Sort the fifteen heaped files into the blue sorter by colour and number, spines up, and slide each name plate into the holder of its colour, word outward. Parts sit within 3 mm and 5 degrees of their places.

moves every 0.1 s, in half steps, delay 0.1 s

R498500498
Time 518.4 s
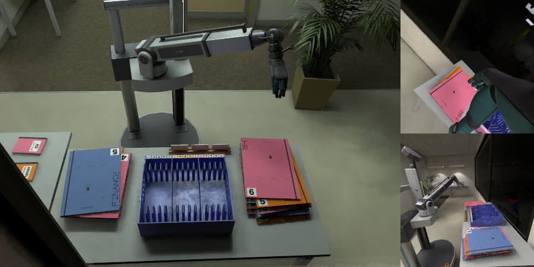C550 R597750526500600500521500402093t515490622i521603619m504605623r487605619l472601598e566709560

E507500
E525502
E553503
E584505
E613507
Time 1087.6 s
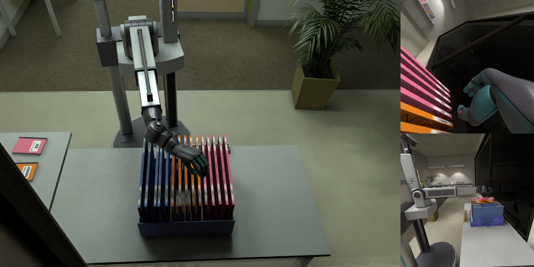C550 R507758416537573443578442476024t515530620i521569622m504570623r487571620l472573607e460736476

R545480580482534474500t499494502i500501501m500501501
R545486576486526479500m500501500
R546490570488522481500i500501500
R539492562491520483500
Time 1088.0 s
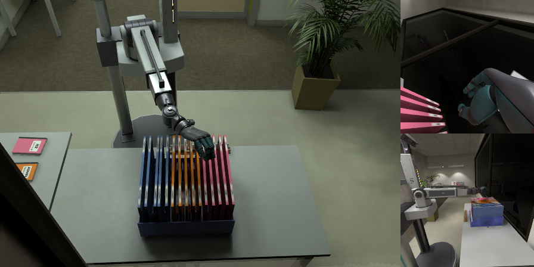C550 R516753432535559427559426468028t515526622i521569623m504570623r487571620l472573607e472741500

R532496551493516487500
R528494545493514489500
R528494543493512489500
R530494545493514489500
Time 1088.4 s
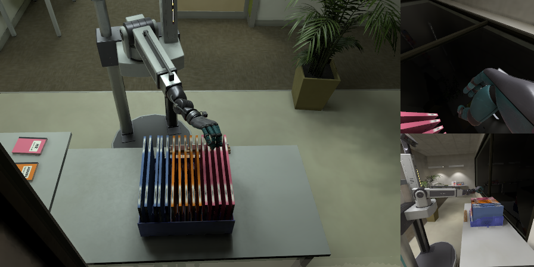C550 R523752443531552420548419466030t515525622i521570623m504570623r487571620l472573607e480744513

R533492553491516485500
R541492562489520483500
R544492568489524483500
R551494583488528481500
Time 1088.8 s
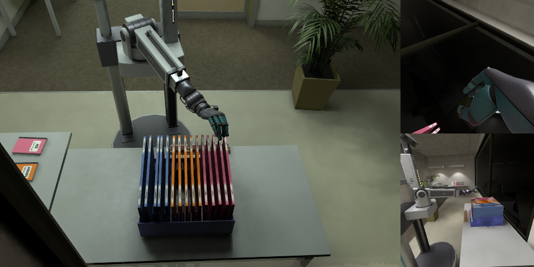C550 R531750455526543413535412467030t515525622i521570623m504570623r487571620l472573607e492748527

R557498602486530477500
R543526606486530477500
R517558600488526479500
R487586581491518485500
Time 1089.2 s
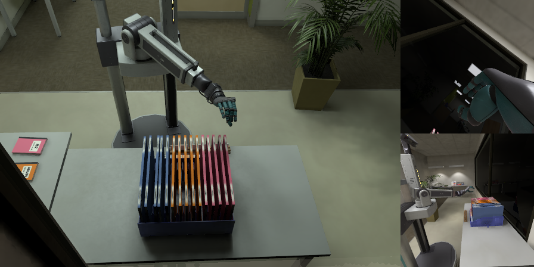C550 R540752476512531406514406470030t515525622i521570623m504570623r487571620l472573607e508758547

R466602563495512489500
R455610552497508494500
R453612550497508494500
R453612548498508496500
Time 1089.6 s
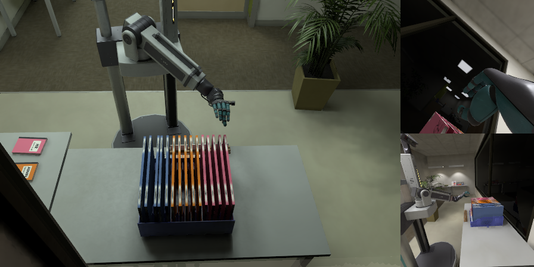C550 R533773490507526404505404474030t515525622i521570623m504570623r487571620l472573607e505778558

R454610544498506496500
R465586511498504496500
R479556470500504496500
R491528447
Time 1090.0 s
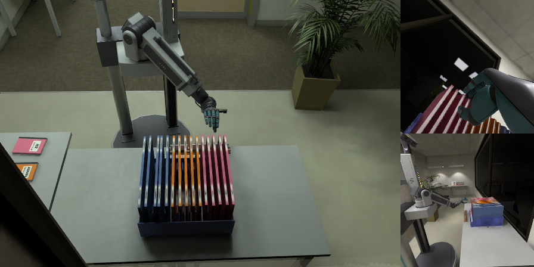C550 R525793496504524403501403476030t515525622i521570623m504570623r487571620l472573607e502794560

R497510447
R500500458500500500500
R501498472
R499500484
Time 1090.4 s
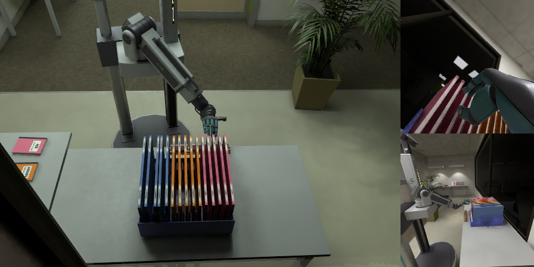C550 R524795487503524403501403476030t515525622i521570623m504570623r487571620l472573607e503795552

hold
hold
hold
R498500496
R499500494
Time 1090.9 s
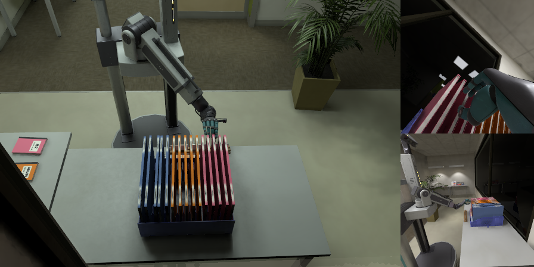C550 R524795485503524403501403476030t515525622i521570623m504570623r487571620l472573607e503795552

hold
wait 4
R498500496
R499500494
R499500494
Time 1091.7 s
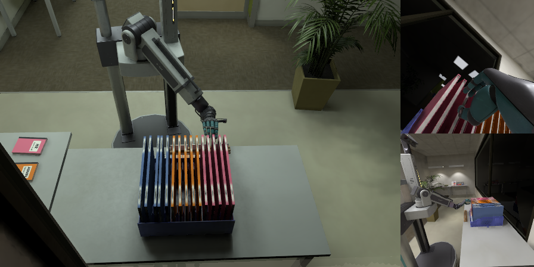C550 R524795485503524403501403476030t515525622i521570623m504570623r487571620l472573607e503795551

hold
hold
hold
Rm500501501
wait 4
R498500496
hold
hold
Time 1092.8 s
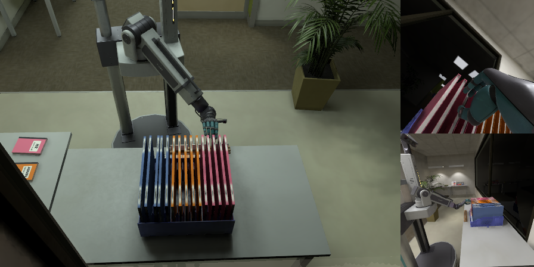C550 R524795484503524403501403476030t515525622i521570623m504570623r487571620l472573607e503795551

hold
R496502518
R497502536
R497500530
hold
